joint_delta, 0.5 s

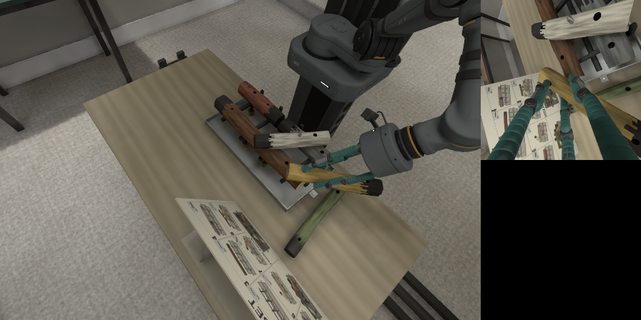R joints -87 37 31 102 -64 72 -46, 432 309 183, 41 -45 -79, -91 -29 -31, 47. Torso joints 746. Base. Camera 771 395 714, -34 -38 -86, -78 63 4

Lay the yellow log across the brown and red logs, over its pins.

R551545419544523616511491 B500500500
